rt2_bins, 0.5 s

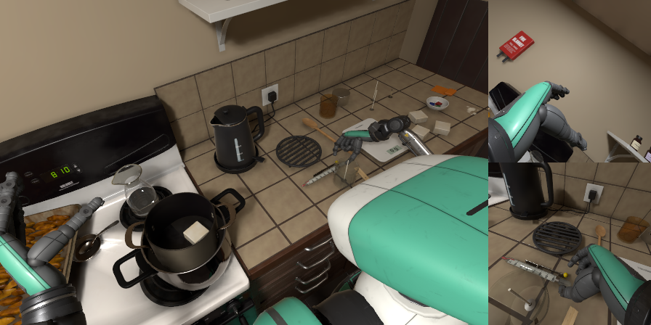R 502 -340 39, -2 49 -87, 100 5 0, 27, tips 15 17 125, 15 76 126, 6 44 74, -10 40 66, -21 39 60. L 371 416 497, 75 -64 17, -53 -73 -43, 96, tips 15 12 123, 21 -106 124, 4 -106 125, -13 -107 122, -28 -104 102. Camera -6 273 794, 65 -28 -71, -49 -87 -10

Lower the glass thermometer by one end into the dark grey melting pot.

0 129 136 110 128 128 128 182 128 128 128 128 128 128 128 128 128 128 128 128 128 128 128 128 128 128 128 128 128 0 128 128 128 128 128 128 128 128 128 128 128 128 128 128 128
